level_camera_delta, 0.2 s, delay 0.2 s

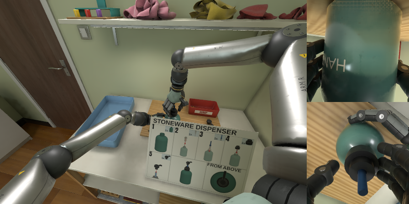R 120 447 488, 0 100 0, -91 0 -41, 55, tips 0 -36 145, 23 35 146, 0 36 147, -23 35 146. L 116 537 481, 86 43 28, -31 1 95, 87, tips 0 56 145, 23 -49 147, 0 -49 147, -23 -48 146. Base. Head -20 38. Camera 624, 0 62 79, 100 0 0

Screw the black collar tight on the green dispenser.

R498500502500405499499t500500500i500500500m500499500r500500500 L499500500501500500485t500465497i500520499m500519499r500520498 B500500500 E501500
